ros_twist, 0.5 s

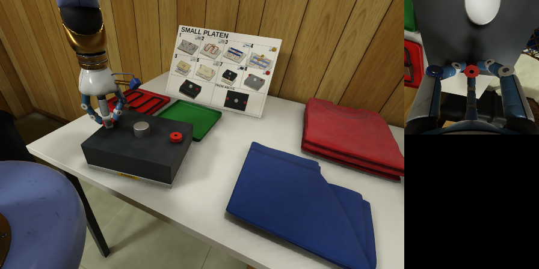R 431 135 100, 1 0 -100, -98 20 -1, 25, tips 0 -20 146, 18 9 146, -19 10 146. Camera 109 -271 416, 74 30 -60, 42 -90 7

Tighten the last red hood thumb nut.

twist: {linear: {x: 0.000, y: 0.002, z: 0.001}, angular: {x: 0.01, y: -0.01, z: -2.16}}
gripper: {position: 0.010}
thumb: {thumb_x: 0.000, thumb_y: 0.002, thumb_z: -0.002}
index: {index_x: -0.004, index_y: -0.002, index_z: -0.002}
middle: {middle_x: 0.004, middle_y: -0.002, middle_z: -0.002}
